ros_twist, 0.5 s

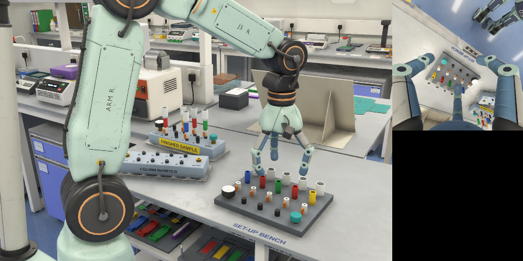R 340 -192 231, 0 0 -100, -8 100 0, 87, tips 0 -57 146, 42 24 147, -42 24 147. Base. Camera -403 -520 635, 74 56 -37, 59 -81 -4

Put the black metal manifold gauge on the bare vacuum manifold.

twist: {linear: {x: 0.112, y: 0.179, z: -0.099}, angular: {x: -0.01, y: -0.01, z: 0.12}}
gripper: {position: 0.055}
thumb: {thumb_x: 0.000, thumb_y: 0.035, thumb_z: 0.000}
index: {index_x: -0.017, index_y: -0.009, index_z: 0.000}
middle: {middle_x: 0.017, middle_y: -0.009, middle_z: 0.000}
cmd_vel: {linear: {x: 0.000, y: 0.000}, angular: {z: 0.000}}
